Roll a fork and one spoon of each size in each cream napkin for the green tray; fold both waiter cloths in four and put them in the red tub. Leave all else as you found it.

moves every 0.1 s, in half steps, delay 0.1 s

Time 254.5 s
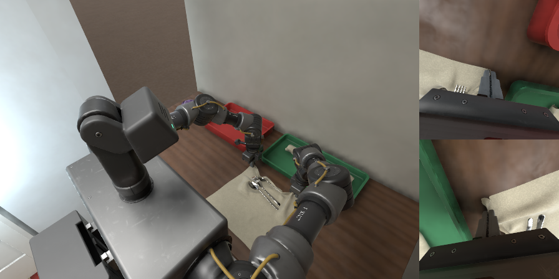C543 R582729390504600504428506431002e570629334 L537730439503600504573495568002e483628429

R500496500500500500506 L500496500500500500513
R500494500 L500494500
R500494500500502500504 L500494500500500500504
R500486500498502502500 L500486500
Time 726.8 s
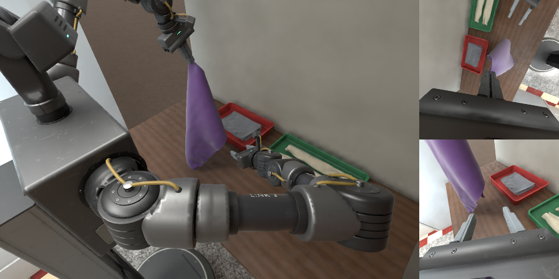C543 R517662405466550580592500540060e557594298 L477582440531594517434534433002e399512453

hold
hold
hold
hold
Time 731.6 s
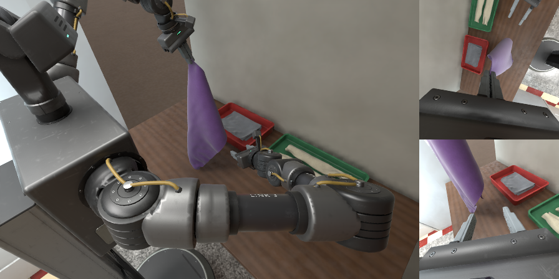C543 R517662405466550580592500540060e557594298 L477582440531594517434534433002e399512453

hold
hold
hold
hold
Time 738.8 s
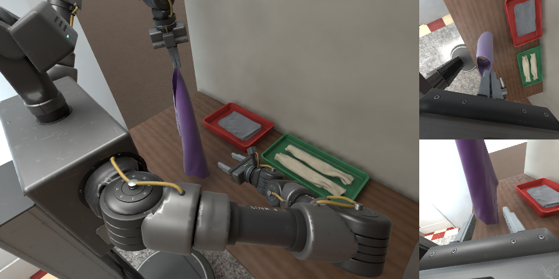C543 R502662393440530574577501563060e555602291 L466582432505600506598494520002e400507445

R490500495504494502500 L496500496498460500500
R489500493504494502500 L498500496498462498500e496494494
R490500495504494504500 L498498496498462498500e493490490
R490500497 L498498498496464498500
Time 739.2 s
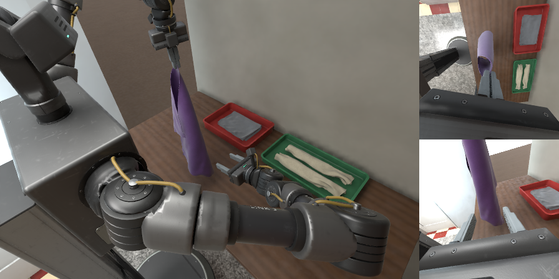C543 R500662392436528572575500566060e555603292 L465582432504600505590494544002e401507445

R492500499502496502500 L496500498496472500500
R494498498 L498500500498482500500
L498500500500490500500
hold
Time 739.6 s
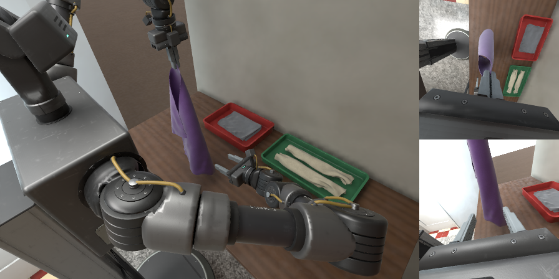C543 R499662391434526571573500568060e555603292 L465582431504600504580495560002e400507445

hold
hold
hold
hold
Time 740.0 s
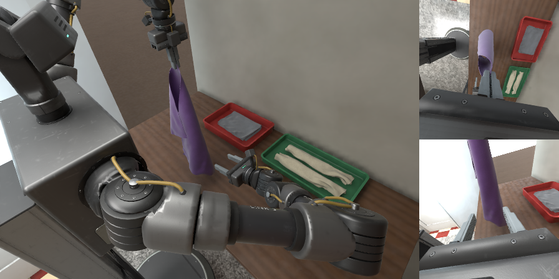C543 R499662391434526571573500568060e555603292 L465582431504600504578494562002e400507445

hold
R498500502 L500500502
L500500502
hold
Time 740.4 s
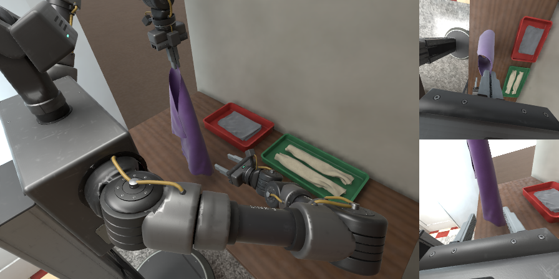C543 R499662391434526571573500568060e555603292 L465582431504600504579494562002e400507445

hold
hold
hold
R500498500
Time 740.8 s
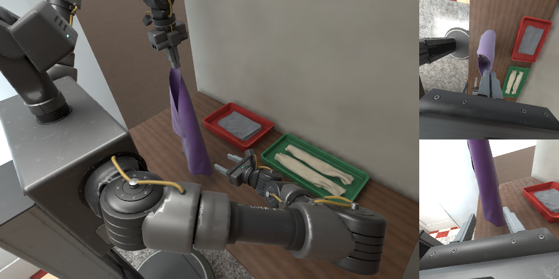C543 R499662392434526571573500568060e555603292 L465582432504600504578494562002e400507445

hold
hold
R500500500
hold
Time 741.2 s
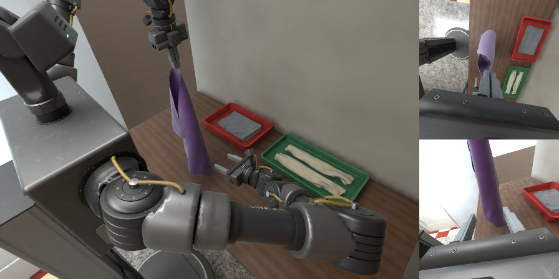C543 R499662392434526571573500568060e555603292 L465582432504600504579494562002e400507445

hold
hold
hold
hold
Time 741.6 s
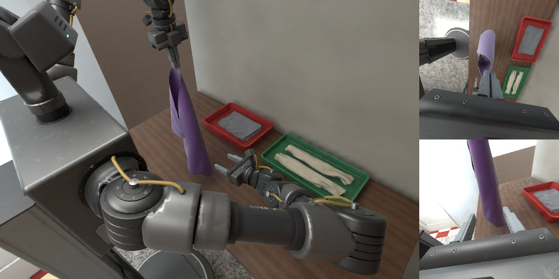C543 R499662392434526571573500568060e555603292 L465582432504600504579494562002e400507445

hold
hold
hold
hold
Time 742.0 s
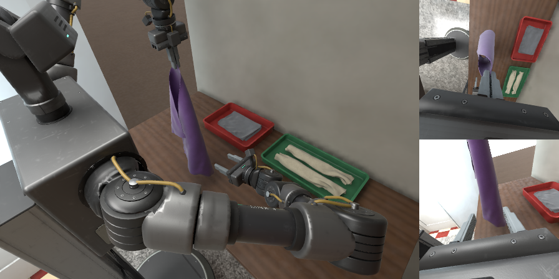C543 R499662392434526571573500568060e555603292 L465582432504600504579494562002e400507445

hold
hold
hold
hold
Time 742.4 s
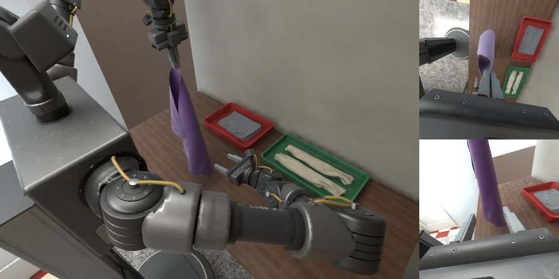C543 R499662392434526571573500568060e555603292 L465582432504600504579494562002e400507445

hold
hold
hold
hold
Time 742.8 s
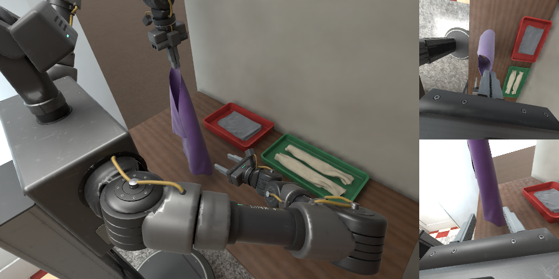C543 R499662392434526571573500568060e555603292 L465582432504600504579494562002e400507445

hold
hold
hold
hold
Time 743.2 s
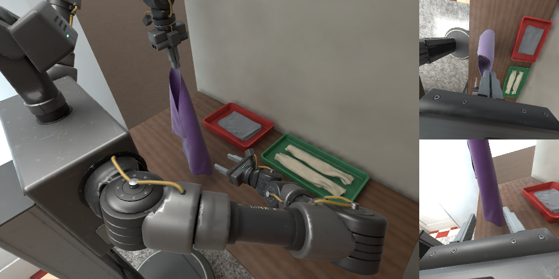C543 R499662392434526571573500568060e555603292 L465582432504600504579494562002e400507445

hold
hold
hold
hold
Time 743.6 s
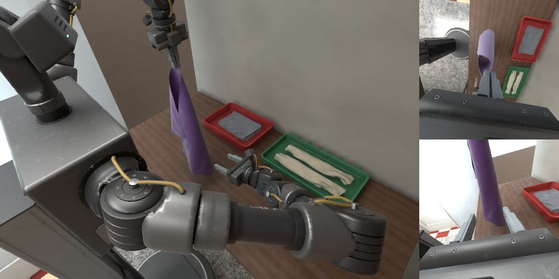C543 R499662392434526571573500568060e555603292 L465582432504600504579494562002e400507445

hold
hold
hold
hold
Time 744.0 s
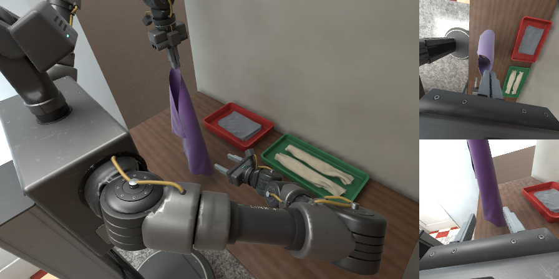C543 R499662392434526571573500568060e555603292 L465582432504600504579494562002e400507445

hold
hold
hold
hold
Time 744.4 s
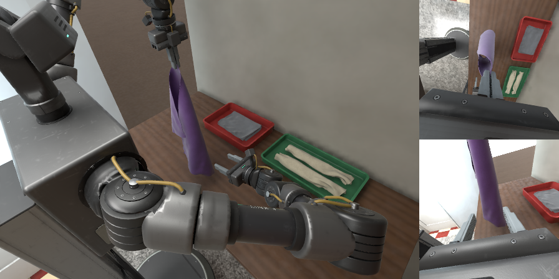C543 R499662392434526571573500568060e555603292 L465582432504600504579494562002e400507445

R496492502500500500496 L500500502500498500500
R494484506500502500493 L502500504500496500500
R491468511500504500500 L507500508500492500500
R487458515498504500494e506476502 L509500509500490500500
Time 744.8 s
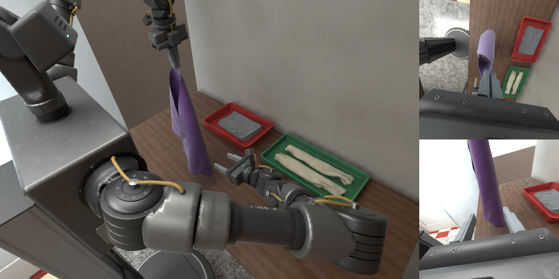C543 R498661392434526571573500568056e555603292 L465582432504600504578494562002e400507445

R483446519498506500500e507470508 L511498509500488500500
R484444521498506498497 L511498511500486500500
R482442521500506498500 L511500511500486500500
R483442519500506498497 L511500511500486500500
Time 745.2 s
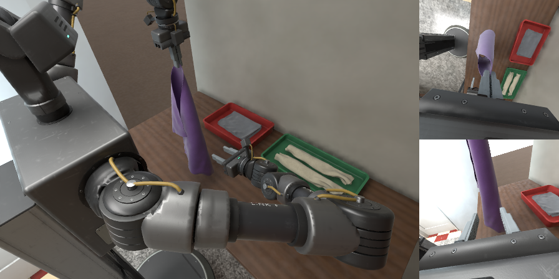C543 R496652395437526573576501565047e556598293 L467582434503600504573495568002e402507445

R483440519500506500500 L513500511500486500500
R483442519498508500496 L513498511500486500500
R481442519 L513500511500486500500
R481442519500506498497e503468516 L511500511500486500500
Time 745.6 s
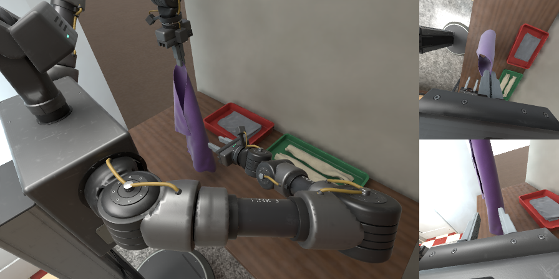C543 R492641399440527575578500562040e557593295 L469582436503600505567495574002e404508444

R482440521500506498500e503462520 L511500513500486500500e507496491
R482440521500508498497e502462522 L511500513500486498500e505494488
R482444521498508500500 L511498511500486498500
R481444519498506500500 L511500509500486500500
